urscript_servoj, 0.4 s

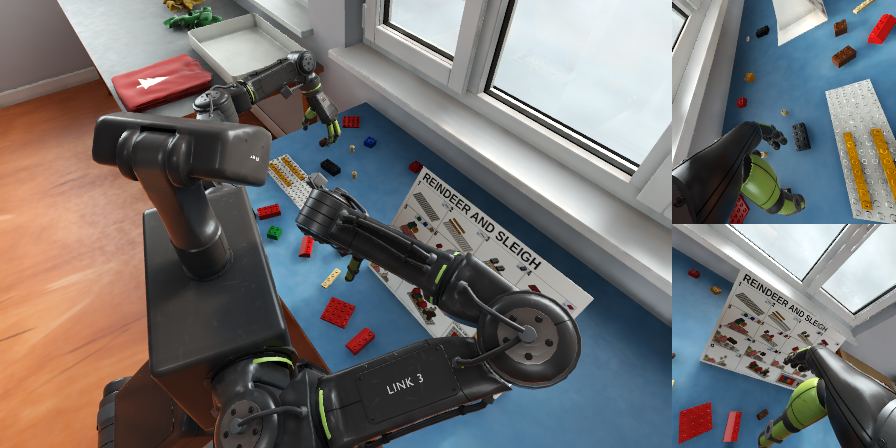R joints 114 12 -81 133 85 -103 119, 295 12 258, 0 0 -100, 100 0 0, 96, tips 15 -12 123, 21 106 124, 4 106 125, -13 107 122, -28 104 102. L joints 38 83 -33 61 102 -85 -73, 365 635 108, -17 22 -96, -65 71 28, 76, tips 15 -1 124, 24 -92 125, 6 -92 125, -10 -40 66, -21 -39 59. Torso joints 326. Base. Camera 89 -373 875, 20 63 -75, 94 -33 -2
servoj([1.9928, 0.2076, -1.4167, 2.3148, 1.4791, -1.7957, 2.0805]) # right
rq_move(0) # right
set_thumb([0.015, -0.012, 0.123]) # right
set_index([0.021, 0.106, 0.124]) # right
set_middle([0.004, 0.106, 0.125]) # right
set_ring([-0.013, 0.107, 0.122]) # right
set_little([-0.028, 0.104, 0.102]) # right
servoj([0.6693, 1.4513, -0.5701, 1.0732, 1.7770, -1.4873, -1.2814]) # left
rq_move(53) # left
set_thumb([0.015, -0.001, 0.124]) # left
set_index([0.024, -0.092, 0.125]) # left
set_middle([0.006, -0.092, 0.125]) # left
set_ring([-0.010, -0.040, 0.066]) # left
set_little([-0.021, -0.039, 0.059]) # left
set_torso([0.326])
set_base([0.000, 0.000, 0.0000])

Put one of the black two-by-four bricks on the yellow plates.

servoj([1.9937, 0.2074, -1.4156, 2.3136, 1.4806, -1.7960, 2.0794]) # right
servoj([0.7824, 1.3607, -0.6071, 0.9525, 1.9235, -1.6521, -1.5598]) # left
rq_move(54) # left
set_base([0.000, 0.000, 0.0001])
